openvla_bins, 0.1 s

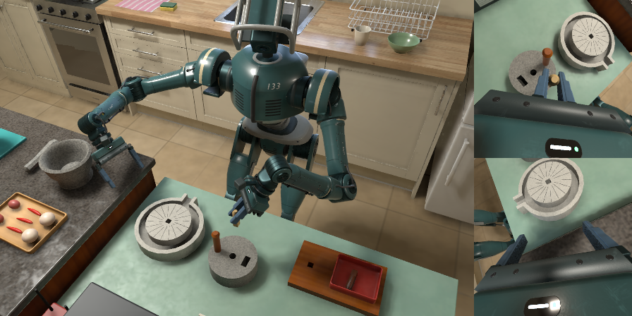R -377 57 1322, 53 83 19, -66 54 -53, 110. L -9 172 1137, -58 68 45, -23 -66 72, 18. Base. Camera 1076, -5 -73 -68

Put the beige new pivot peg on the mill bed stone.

128 128 128 128 128 128 255 110 124 133 128 128 128 0 128 128 128
